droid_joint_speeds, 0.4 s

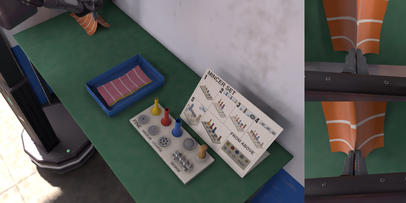R joints 46 0 -45 44 -74 -58 33, 531 -18 87, 0 0 -100, 96 -29 0, 2. L joints 75 15 -115 45 -59 9 18, 593 189 87, 0 0 -100, -95 30 -1, 2. Torso joints 913. Base. Camera -481 -1227 1267, 48 36 -80, 60 -80 -1

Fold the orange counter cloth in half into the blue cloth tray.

[0.17, 0.17, -0.16, 0.23, -0.42, 0.23, 0.42, 0.99, 0.15, 0.06, 0.10, 0.27, -0.15, -0.08, 0.17, 1.00, 0.001, 0.000, 0.000, 0.000]
